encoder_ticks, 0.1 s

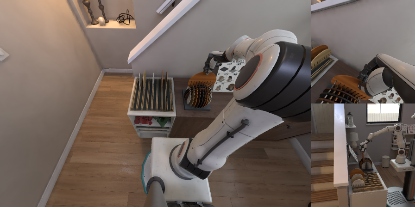R joints 27 7 108 21 37 -54, 627 -198 305, 5 2 -100, 100 -6 5, 0, tips 21 54 176, 34 75 178, 9 76 177, -14 61 79, -31 60 72. Torso joints 578. Base. Camera 11 158 811, 54 2 -84, 3 -100 0
2356,2127,3274,2289,2469,1434,0,21,54,176,34,75,178,9,76,177,-14,61,79,-31,60,72,578,0,0,2048

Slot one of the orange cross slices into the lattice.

2357,2135,3287,2314,2446,1417,0,23,67,172,33,68,175,9,71,175,-14,62,79,-30,59,73,578,0,0,2048
